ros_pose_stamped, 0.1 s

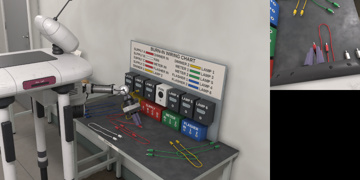R 671 -30 68, 7 -57 -82, -99 -13 1, 10. Camera -460 -1277 922, 62 70 -35, 76 -65 4
pose: {position: {x: 0.6713, y: -0.0305, z: 0.0680}, orientation: {x: 0.717, y: -0.628, z: 0.224, w: 0.201}}
gripper: {position: 0.0097}

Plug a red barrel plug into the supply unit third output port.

pose: {position: {x: 0.6831, y: -0.0204, z: 0.0948}, orientation: {x: 0.795, y: -0.526, z: 0.249, w: 0.169}}
gripper: {position: 0.0000}
